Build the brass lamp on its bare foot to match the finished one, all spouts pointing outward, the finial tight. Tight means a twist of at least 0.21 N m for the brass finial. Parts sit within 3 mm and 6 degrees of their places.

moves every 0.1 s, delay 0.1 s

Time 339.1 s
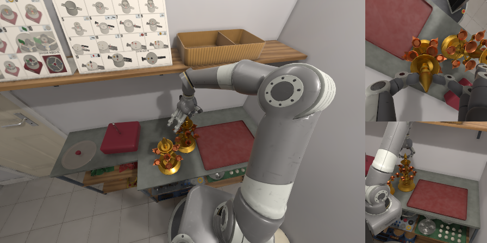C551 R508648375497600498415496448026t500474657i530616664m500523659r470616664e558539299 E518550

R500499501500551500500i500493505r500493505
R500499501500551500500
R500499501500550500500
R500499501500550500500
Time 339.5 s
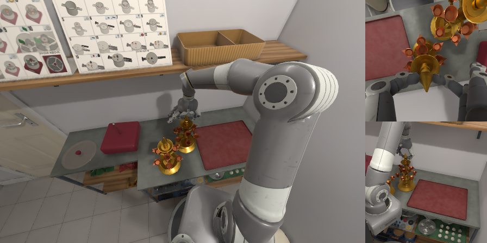C551 R508648375496600501403496523026t500474658i530609670m500523660r470609670e553536296 E518550

R501499502500549500500i500498501r500498501
R501499502500549500500
R501499502500548500500
R502499502500548500500i500497502r500497502
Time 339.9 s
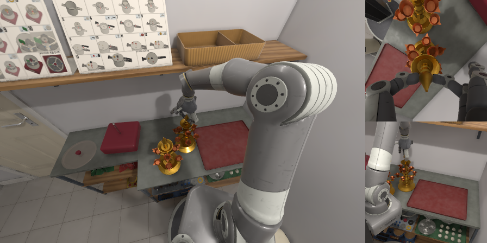C551 R508648376498600503445496583025t500474658i530606671m500523660r470606671e548535294 E518550

R502499501500549500500
R502499501500550500500
R502499501500551500500
R503499501500551500500
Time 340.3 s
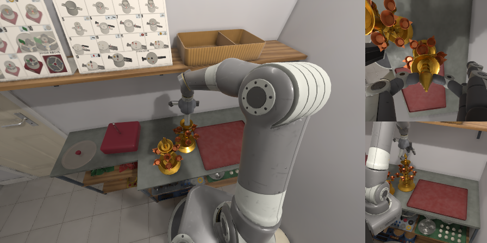C551 R509648376500600504518496598025t500474658i530604673m500523660r470604673e543535292 E518550

R503499501500550500500i500501499r500501499
R503499500500550500500
R503500500500551500500i500500499r500500499
R502500500500551500500i500498501r500498501
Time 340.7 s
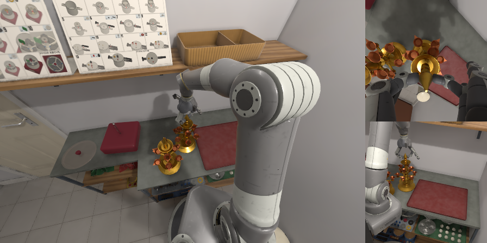C551 R509648376503600502582497557026t500474658i530604672m500522660r470604672e539535292 E518550

R502499499500551500500i500496502r500496502
R502499499500552500500i500495503r500495503
R502500499499553500500
R502500499499553500500e496502501
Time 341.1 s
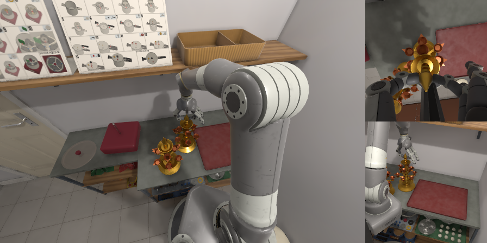C551 R509648375503600500598497482026t500474658i530600675m500522660r470600675e535535292 E518550

R502499499500553500500
R501499499500553500500
R501500499500549500500
R501500499500540500500
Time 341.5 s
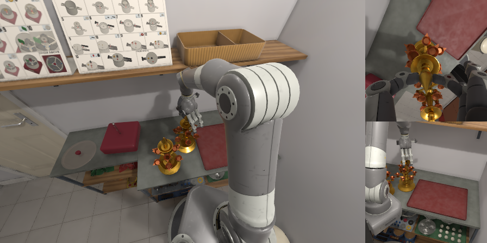C551 R509648375502600497554497416026t500474658i530598675m500522660r470598675e532536291 E518550

R501499499500528500500
R501499499500513500500
hold
hold
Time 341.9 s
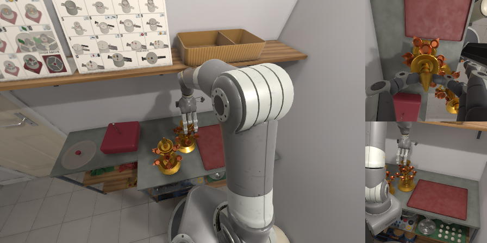C551 R509648375501600497523497403026t500474658i530598675m500522660r470598675e531536291 E518550

R501499499500495500500t500507497m500490496
R501499499500488500500t500502499m500496499
R501499500500477500500t500499500m500501500
R501500500500467500500t500498500m500502500
